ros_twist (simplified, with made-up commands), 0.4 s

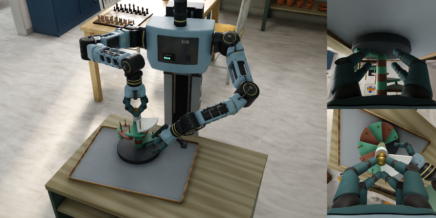R 500 -106 1038, 0 0 -100, -29 96 0, 13, tips 19 -15 129, 19 15 130, -19 4 130, -19 -5 130. L 493 -37 864, -9 -70 -71, 99 -13 0, 49, tips 18 32 131, 19 -32 131, -19 -32 131, -19 32 131. Base. Camera 1602 237 1889, -79 -16 -59, -20 98 -1

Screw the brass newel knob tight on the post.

right_twist: {linear: {x: -0.012, y: -0.033, z: -0.001}, angular: {x: 0.01, y: 0.00, z: -2.02}}
right_gripper: {position: 0.000}
right_thumb: {thumb_x: 0.000, thumb_y: 0.000, thumb_z: 0.000}
right_index: {index_x: 0.000, index_y: 0.000, index_z: 0.000}
right_middle: {middle_x: 0.000, middle_y: 0.000, middle_z: 0.000}
right_ring: {ring_x: 0.000, ring_y: 0.000, ring_z: 0.000}
left_twist: {linear: {x: 0.000, y: 0.000, z: 0.000}, angular: {x: 0.00, y: 0.00, z: 0.00}}
left_gripper: {position: 0.048}
left_thumb: {thumb_x: 0.000, thumb_y: 0.000, thumb_z: 0.000}
left_index: {index_x: 0.000, index_y: 0.000, index_z: 0.000}
left_middle: {middle_x: 0.000, middle_y: 0.000, middle_z: 0.000}
left_ring: {ring_x: 0.000, ring_y: 0.000, ring_z: 0.000}
cmd_vel: {linear: {x: 0.000, y: 0.000}, angular: {z: 0.000}}
